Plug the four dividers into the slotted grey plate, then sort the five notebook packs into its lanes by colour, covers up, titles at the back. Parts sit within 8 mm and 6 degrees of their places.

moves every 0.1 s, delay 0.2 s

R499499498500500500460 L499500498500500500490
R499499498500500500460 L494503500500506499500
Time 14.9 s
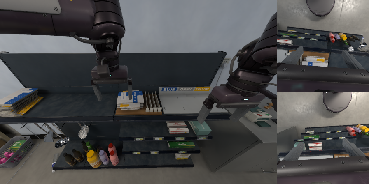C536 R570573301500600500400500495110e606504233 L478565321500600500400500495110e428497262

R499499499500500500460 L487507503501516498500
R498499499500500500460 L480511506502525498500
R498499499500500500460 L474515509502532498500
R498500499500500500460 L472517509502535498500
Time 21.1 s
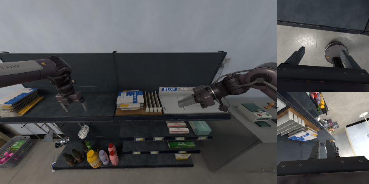C536 R545585335422562512479493402016e627567262 L408611347500600500600500505100e399525273

R440503505521473492500e469486550
R442505501522474490500e467480544
R447505500522475488500e465475540
R453506499522475487500e463470534
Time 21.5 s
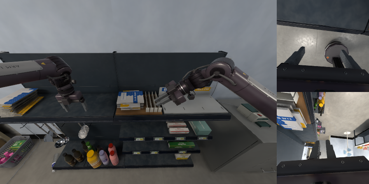C536 R521587338426567501517521404016e618564278 L408611347500600500600500505100e399525273

R461508499522475486500e462465527
R468508500521477484500e461464522
R475508502521478483500e460464517
R482508505520479483500e461465511
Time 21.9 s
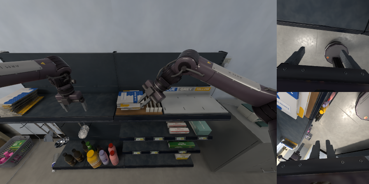C536 R500591339444583501562542434016e598547294 L408610347500600500600500505100e399525273

R489506508519481483500e463465505
R494504511519483482500e465467501
R498501512518485483500e467470498
R502499513516486484500e469472495
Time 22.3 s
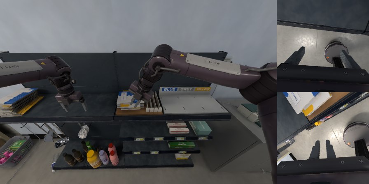C536 R494594342464593511586538465016e586535297 L408611347500600500600500505100e400525273

R505496514514488484500e471476494
R506494514513490485500e474480494
R507494512511492487500e478484493
R507493511509493489500e481487493
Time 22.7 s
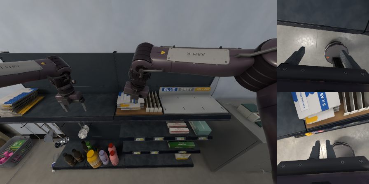C536 R495593350486594530598517494016e571520294 L408611347500600500600500505100e400525273

R506492509507494491500e484490494
R505493507506496493500e487492496
R505496504504498495500e490495498
R503497501502499498500
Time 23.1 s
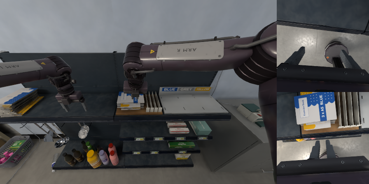C536 R497590355496591540600502504016e564514290 L408611347500600500600500505100e400525273

hold
R501499499501500500500
hold
R502500498500500500500
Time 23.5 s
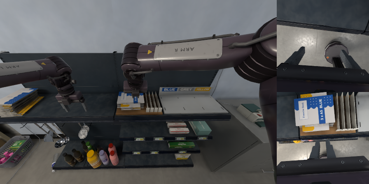C536 R497589355498591542600500505016e563513290 L408611347500600500600500505100e400525273

B501499500
B505494500
B514485499
B523475498
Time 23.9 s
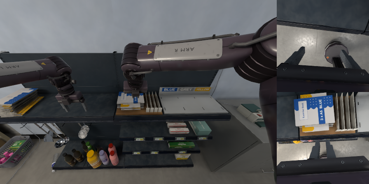C536 R498589356498591542600500505016e564513291 L408611347501600500600499505100e401525274

B530466498
B536460497
B539457497
B540456497
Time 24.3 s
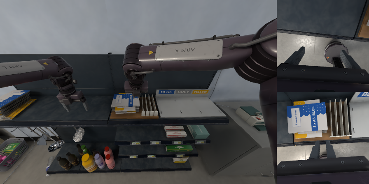C536 R499590356498591542600500505016e565514291 L409611348500600500600500505100e402525275

B538457498
B535461498
R498498496 B529468498
B522475498
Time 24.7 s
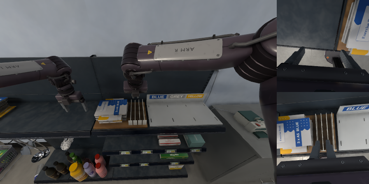C536 R497590355498591542600500505016e563513289 L408611347500600500600500505100e399525272

B514484499
B506494500
hold
hold
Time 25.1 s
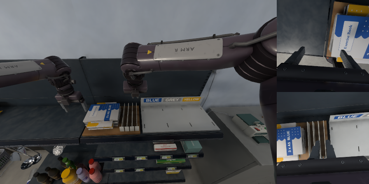C536 R497590354497591542600500505016e562513288 L407610346500600500600500505100e397524271

hold
hold
hold
hold
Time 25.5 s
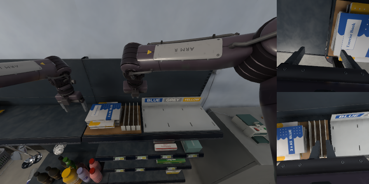C536 R498589356498591542600500505016e564513291 L408611347501600500600499505100e401525274

hold
hold
hold
R501509500
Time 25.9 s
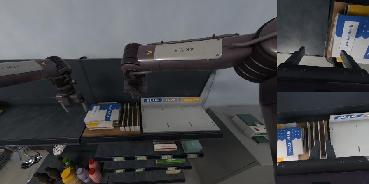C536 R497590355498591542600500505016e563513290 L408611347500600500600500505100e399525273

R504522504 L502499499
R506536507
R506545508
R505548508
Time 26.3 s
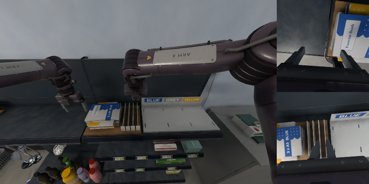C536 R498596357498591542600500505016e564516292 L408611347500600500600500505100e400525274

R503544507
R502534504501501500500e492517510
R503524502
R503511501
